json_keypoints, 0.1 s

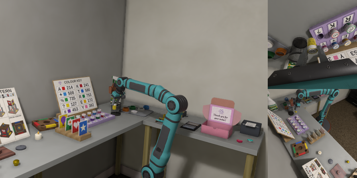R 544 28 1072, 40 3 -92, -8 100 0, 34. Camera -1062 1256 1609, 73 -65 -19, -66 -75 7
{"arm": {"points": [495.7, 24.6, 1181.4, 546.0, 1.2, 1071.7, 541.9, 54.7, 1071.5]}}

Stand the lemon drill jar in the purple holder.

{"arm": {"points": [518.2, 58.3, 1158.5, 571.0, 43.6, 1049.1, 562.5, 90.5, 1049.1]}}
